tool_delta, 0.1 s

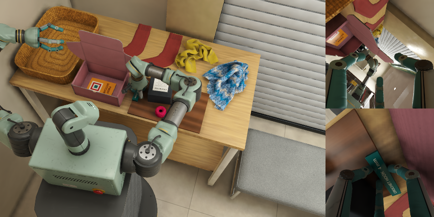R -77 1299 822, 2 100 6, -27 -5 96, 39, tips 0 -26 147, 25 15 148, -23 12 147. L -437 1044 937, 94 28 17, -6 -36 93, 77, tips 0 47 146, 40 -23 147, -40 -23 147. Base. Camera 2128, 3 87 49, 100 -4 0

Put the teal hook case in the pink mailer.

R500500500500500500495t500502499i495497498m505499498 L500500500500500500501t500500500i500500500m500500500 B500500500
